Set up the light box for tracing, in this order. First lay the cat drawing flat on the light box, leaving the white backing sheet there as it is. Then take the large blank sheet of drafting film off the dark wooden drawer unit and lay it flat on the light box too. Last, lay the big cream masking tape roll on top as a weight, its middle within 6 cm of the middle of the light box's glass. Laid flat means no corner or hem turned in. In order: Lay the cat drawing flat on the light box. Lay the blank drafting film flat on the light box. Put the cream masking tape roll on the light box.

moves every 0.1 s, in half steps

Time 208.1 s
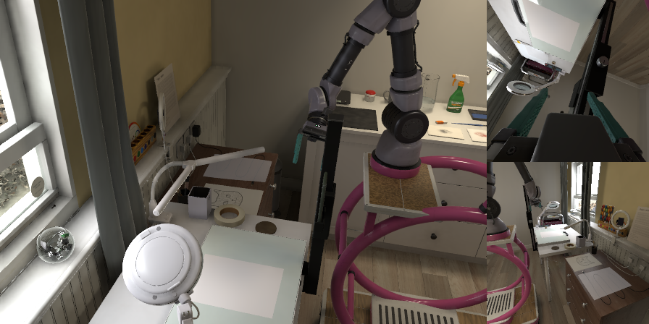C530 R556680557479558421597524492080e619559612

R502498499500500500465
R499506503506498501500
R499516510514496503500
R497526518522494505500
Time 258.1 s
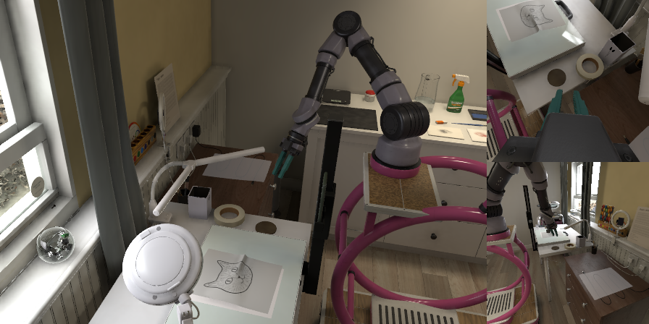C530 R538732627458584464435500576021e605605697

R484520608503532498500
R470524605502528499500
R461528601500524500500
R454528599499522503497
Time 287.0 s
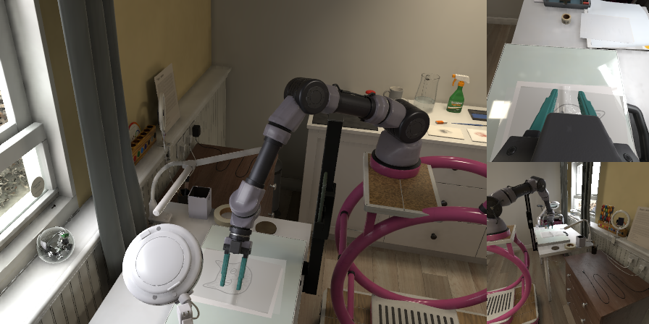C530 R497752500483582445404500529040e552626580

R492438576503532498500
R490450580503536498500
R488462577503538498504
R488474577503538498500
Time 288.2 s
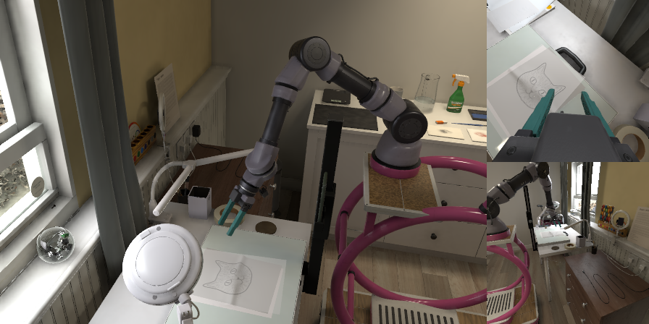C530 R490738550454585476454500589053e556605611

R505506589501538502500e500498545
R509512594501538502500
R511516595499538503500
R515522600499538503500
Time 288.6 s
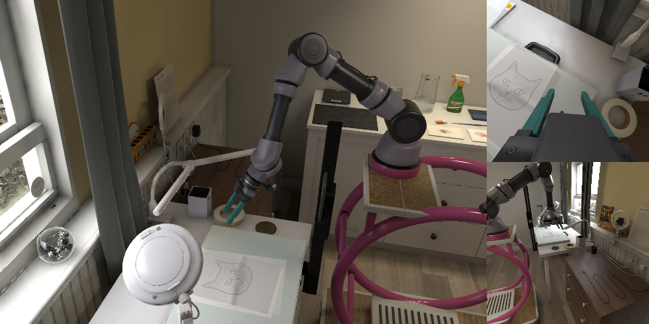C530 R491740570448585489480500598053e556606622

R517528601500536504500
R516536602500536504500e490526544
R513542601500536504500e488532541
R506550591500532504500e482544535
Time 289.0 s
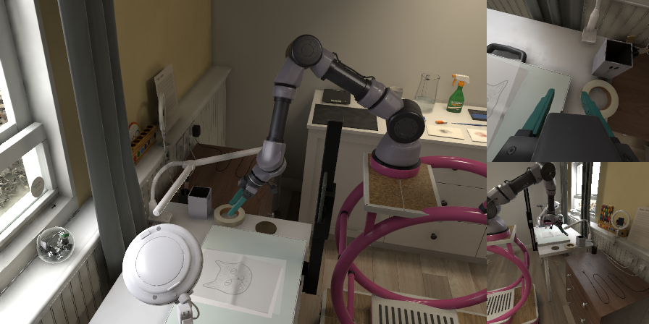C530 R494748591445583503507500600053e554611632

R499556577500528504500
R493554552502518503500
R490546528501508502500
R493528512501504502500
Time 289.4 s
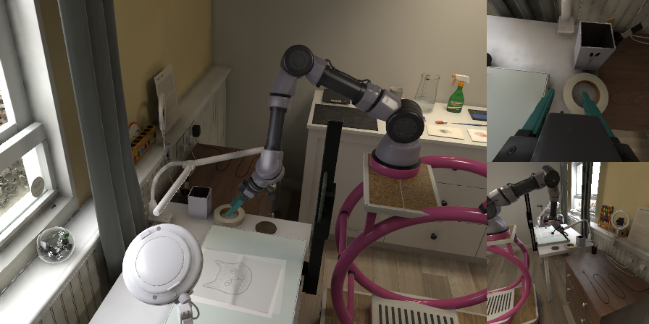C530 R493759603444582512521500598053e550622637

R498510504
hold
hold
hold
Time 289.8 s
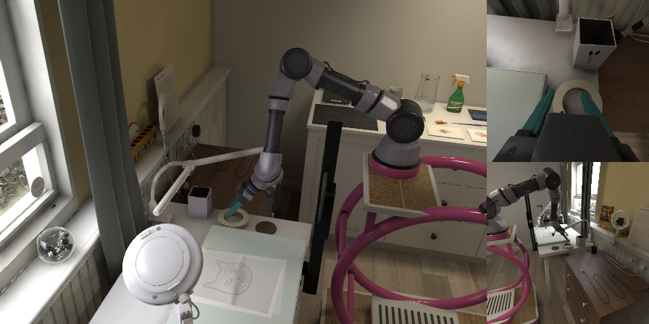C530 R492761604444582512521500598053e549623638

R516498521500506500500
R531502544500512500500
R543504563500518500500
R547506565500520500500e511498531
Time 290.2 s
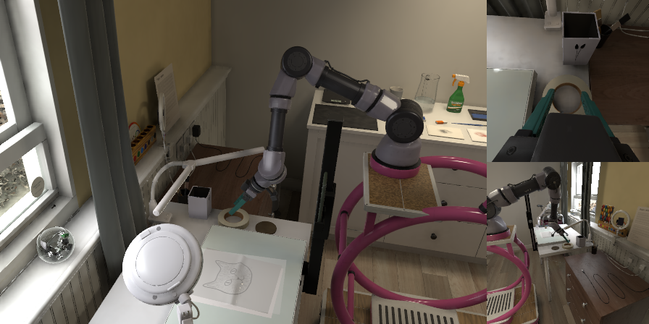C530 R497762611445582516529500596053e550623642

R538514559500518500500e505506526
R523524543500512500500
R507534526
R496540512
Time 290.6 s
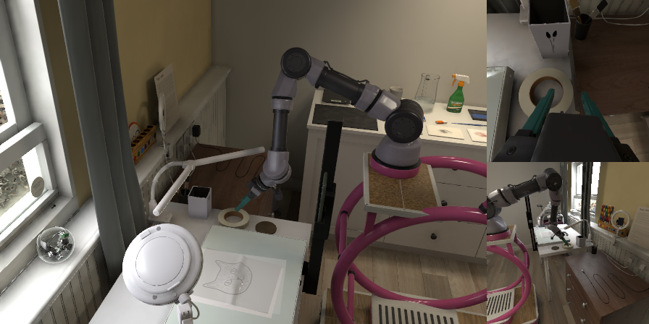C530 R503767621447582521537500593053e550627647

R491542504
R491538501
R496522500
hold
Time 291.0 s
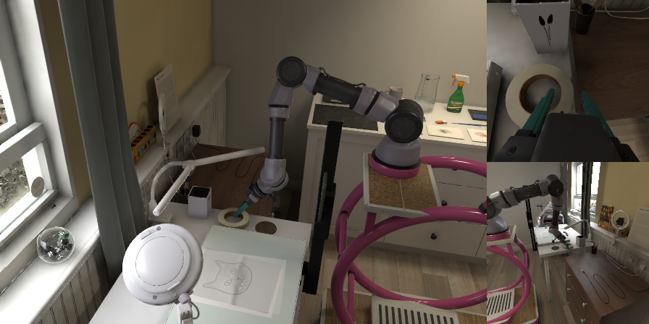C530 R501775622447582521538500593053e548634648

hold
R502496499500500500460
R502498499500500500460
R502498499500500500460
hold
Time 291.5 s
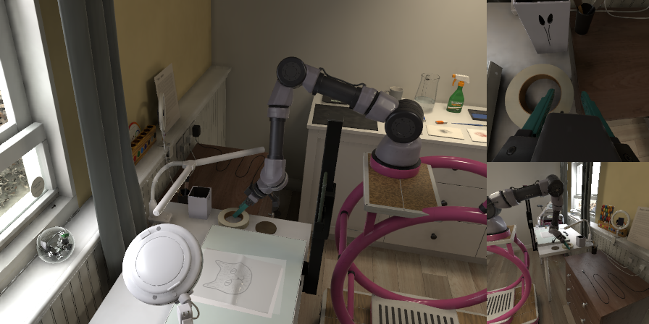C530 R501775622447582521538500593041e548634648

hold
R502498499500500500473
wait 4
R502494499
R502480499
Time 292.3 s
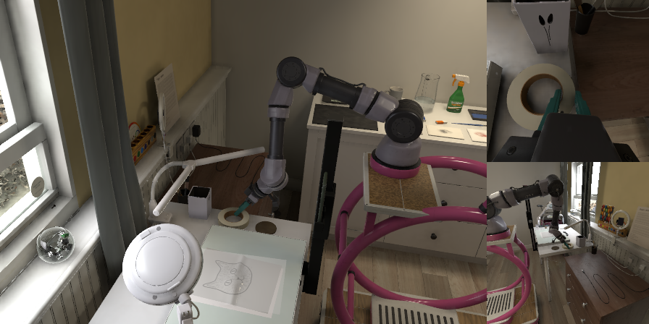C530 R501774622447582521537500593026e548634648

R500464500
R500450500
R502444499e516448492
R502448499e515452490
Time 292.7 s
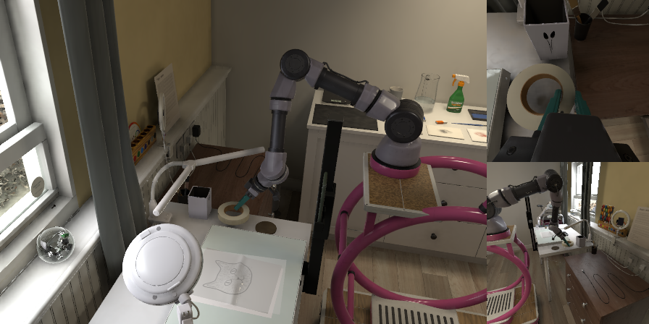C530 R501766622447582521537500593026e551626648

R502460499
R502476499
hold
hold
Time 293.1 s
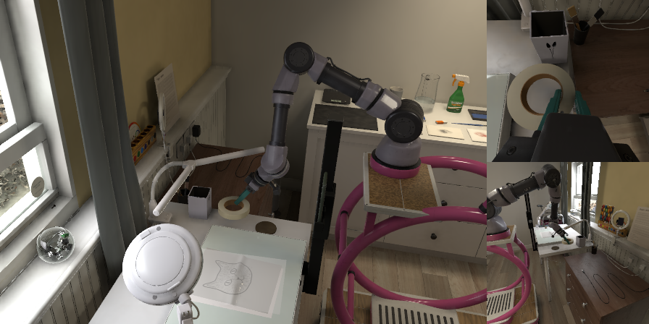C530 R501761622447582521537500593026e553621647

hold
R500482481
R497468459500498500500
R494460432500492500500
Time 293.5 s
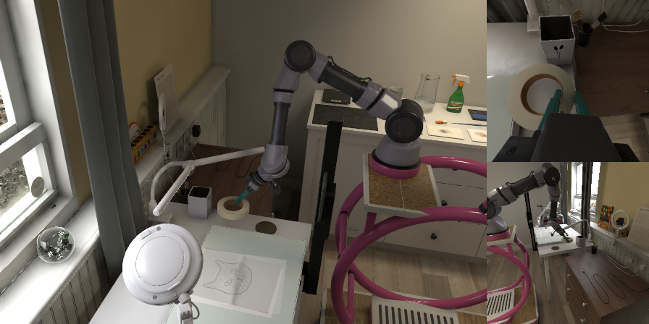C530 R500757617447582521536500593026e553619644

R494462413499484498500
R492468398499478498500
R490476388498474497500
R490484385500474496500e492494439
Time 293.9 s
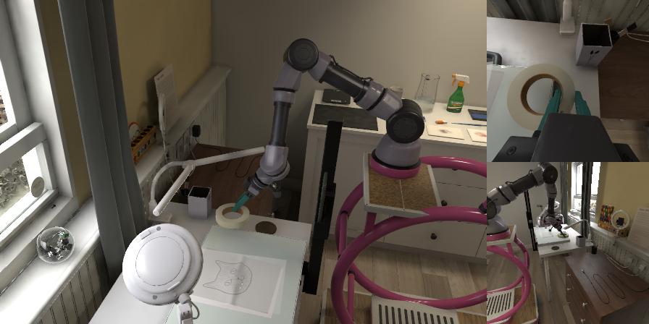C530 R498752595446584511521500598026e552615634

R493488386500474496500e492496436
R497492385499476498500e490504437
R503496386497480499500e490510437
R507498386498484501500e491514434
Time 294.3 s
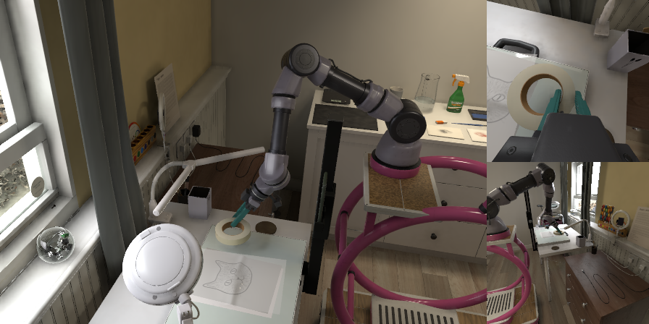C530 R497751571446584503505500600026e551615621

R511500388499486503500
R512502390499490503500
R513506391499492506500
R515516395499494506500
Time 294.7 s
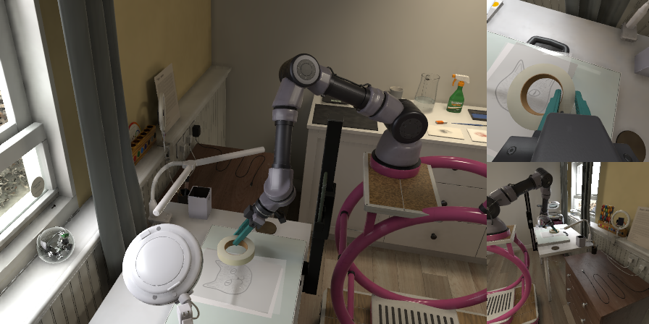C530 R500753548444583499498500600026e549620606

R515524405500494504500
R512532426499496503500
R510538449
R506538472498498501500
